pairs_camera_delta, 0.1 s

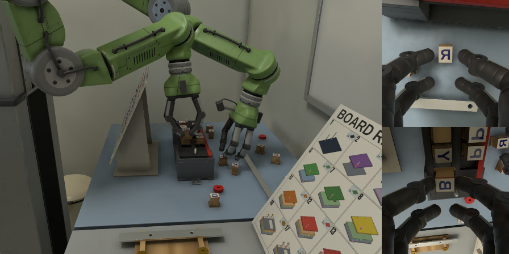R -12 8 849, 10 97 22, 99 -11 7, 17, tips 18 -17 147, 18 17 147, -18 12 146, -18 -14 146. L 113 71 923, -31 91 29, -16 -35 92, 25, tips 19 21 147, 18 -20 147, -18 -20 147, -18 20 147. Base. Camera 434, 2 -93 -36

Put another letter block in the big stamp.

R: position x=+0 y=+12 z=+4 rotation rx=+0.0 ry=+0.2 rz=-0.4 grip=-15 thumb thumb_x=+0 thumb_y=+4 thumb_z=-1 index index_x=+0 index_y=-5 index_z=-1 middle middle_x=+0 middle_y=-1 middle_z=-1 ring ring_x=+0 ring_y=+3 ring_z=+0 | L: position x=+0 y=+12 z=+4 rotation rx=+0.1 ry=-0.5 rz=-0.1 grip=+1 thumb thumb_x=+0 thumb_y=+0 thumb_z=+0 index index_x=+0 index_y=+0 index_z=+0 middle middle_x=+0 middle_y=+0 middle_z=+0 ring ring_x=+0 ring_y=+0 ring_z=+0
